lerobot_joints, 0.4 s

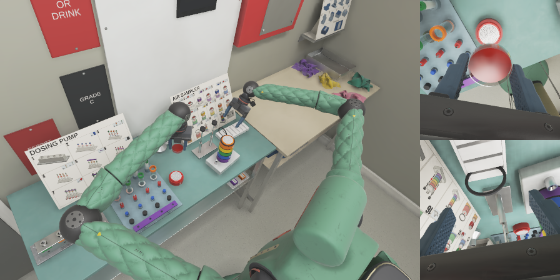R joints 111 65 -118 97 -55 67 111, 776 -410 135, 0 49 -87, -100 0 0, 94. L joints 92 30 -78 106 95 -102 37, 717 11 248, 0 0 -100, -64 -77 0, 53. Torso joints 631. Base. Camera 130 460 1152, 44 -49 -75, -64 -76 12
{"right_j1.pos": 111.2, "right_j2.pos": 65.0, "right_j3.pos": -118.4, "right_j4.pos": 97.2, "right_j5.pos": -54.8, "right_j6.pos": 66.6, "right_j7.pos": 111.3, "right_grip.pos": 85, "left_j1.pos": 92.2, "left_j2.pos": 29.9, "left_j3.pos": -78.1, "left_j4.pos": 106.0, "left_j5.pos": 94.8, "left_j6.pos": -101.8, "left_j7.pos": 36.8, "left_grip.pos": 48, "t1.pos": 631.3, "forward.pos": 0.0, "left.pos": 0.0, "turn_left.pos": 0.0}

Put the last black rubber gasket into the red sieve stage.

{"right_j1.pos": 107.2, "right_j2.pos": 65.3, "right_j3.pos": -117.4, "right_j4.pos": 96.2, "right_j5.pos": -50.5, "right_j6.pos": 62.3, "right_j7.pos": 108.5, "right_grip.pos": 85, "left_j1.pos": 96.6, "left_j2.pos": 21.1, "left_j3.pos": -81.4, "left_j4.pos": 102.9, "left_j5.pos": 97.9, "left_j6.pos": -99.0, "left_j7.pos": 42.9, "left_grip.pos": 44, "t1.pos": 629.3, "forward.pos": 0.0, "left.pos": 0.0, "turn_left.pos": 0.0}
